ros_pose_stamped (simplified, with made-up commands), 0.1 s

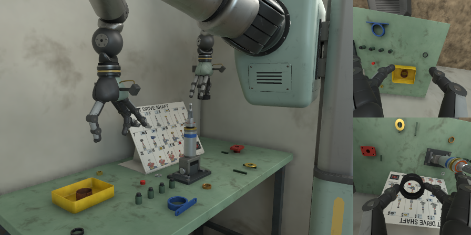R 433 -326 322, 1 0 -100, -7 100 0, 49, tips 0 -35 145, 23 92 137, 0 33 146, -23 92 137. L 414 279 265, -1 0 -100, 9 100 -1, 74, tips 0 47 145, 23 -103 129, 0 -45 147, -23 -100 132. Base. Camera -104 810 423, 51 -85 -16, -86 -51 0
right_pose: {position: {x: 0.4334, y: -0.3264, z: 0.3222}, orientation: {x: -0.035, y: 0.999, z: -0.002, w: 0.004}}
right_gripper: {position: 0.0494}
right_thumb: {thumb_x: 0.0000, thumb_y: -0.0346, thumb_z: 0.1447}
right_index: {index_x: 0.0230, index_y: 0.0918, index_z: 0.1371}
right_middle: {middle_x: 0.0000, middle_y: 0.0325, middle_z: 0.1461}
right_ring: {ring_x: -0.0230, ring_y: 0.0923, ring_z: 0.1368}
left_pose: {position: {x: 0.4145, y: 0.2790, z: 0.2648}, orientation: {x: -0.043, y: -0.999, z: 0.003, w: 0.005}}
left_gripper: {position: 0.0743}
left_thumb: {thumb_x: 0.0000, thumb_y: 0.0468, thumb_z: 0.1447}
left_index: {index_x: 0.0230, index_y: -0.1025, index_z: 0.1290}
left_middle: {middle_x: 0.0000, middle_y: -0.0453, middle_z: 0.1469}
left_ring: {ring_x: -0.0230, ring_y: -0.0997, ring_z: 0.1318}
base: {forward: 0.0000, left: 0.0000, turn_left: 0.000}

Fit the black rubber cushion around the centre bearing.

right_pose: {position: {x: 0.4274, y: -0.2782, z: 0.3473}, orientation: {x: -0.042, y: 0.999, z: 0.002, w: 0.001}}
right_gripper: {position: 0.0346}
right_thumb: {thumb_x: 0.0000, thumb_y: -0.0323, thumb_z: 0.1445}
right_index: {index_x: 0.0230, index_y: 0.0919, index_z: 0.1371}
right_middle: {middle_x: 0.0000, middle_y: 0.0293, middle_z: 0.1457}
right_ring: {ring_x: -0.0230, ring_y: 0.0924, ring_z: 0.1366}
left_pose: {position: {x: 0.4144, y: 0.2790, z: 0.2645}, orientation: {x: -0.043, y: -0.999, z: 0.003, w: 0.005}}
left_gripper: {position: 0.0748}
left_thumb: {thumb_x: 0.0000, thumb_y: 0.0472, thumb_z: 0.1447}
left_index: {index_x: 0.0230, index_y: -0.1027, index_z: 0.1289}
left_middle: {middle_x: 0.0000, middle_y: -0.0458, middle_z: 0.1468}
left_ring: {ring_x: -0.0230, ring_y: -0.1029, ring_z: 0.1287}
base: {forward: -0.0001, left: 0.0001, turn_left: 0.000}
